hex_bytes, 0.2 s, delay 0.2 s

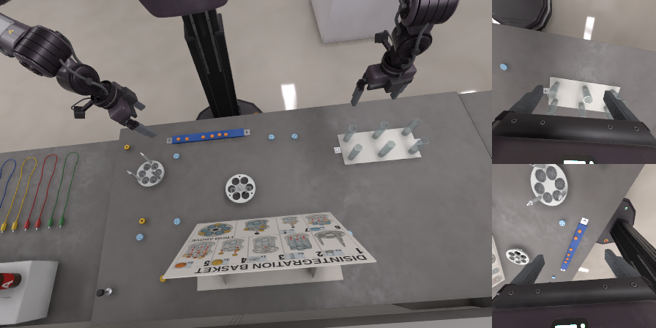R -355 600 414, 29 95 8, -47 7 88, 110. L 332 630 472, 0 100 0, 99 0 14, 110. Base. Camera 790, -8 92 39, 100 9 0

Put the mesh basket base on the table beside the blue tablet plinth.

81982485B78A8B6612000800800800800800800000800800800
